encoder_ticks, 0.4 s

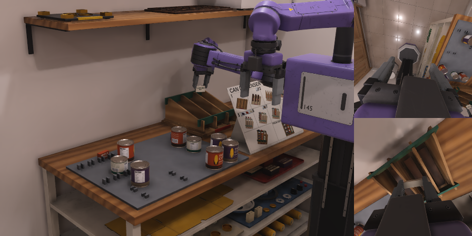R joints 110 60 -102 86 117 -87 -11, -97 -780 1081, -7 -29 -96, -93 37 -4, 49. L joints 152 -8 38 68 21 -103 71, 489 -17 1288, 0 0 -100, 0 -100 0, 94. Torso joints 839. Base. Camera 1445 635 1599, -66 -68 -31, -72 70 1
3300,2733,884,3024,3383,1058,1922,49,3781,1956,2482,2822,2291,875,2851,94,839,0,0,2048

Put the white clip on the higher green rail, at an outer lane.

3331,3009,776,2670,3555,1026,1788,39,3781,1957,2481,2823,2290,877,2850,94,839,0,0,2048
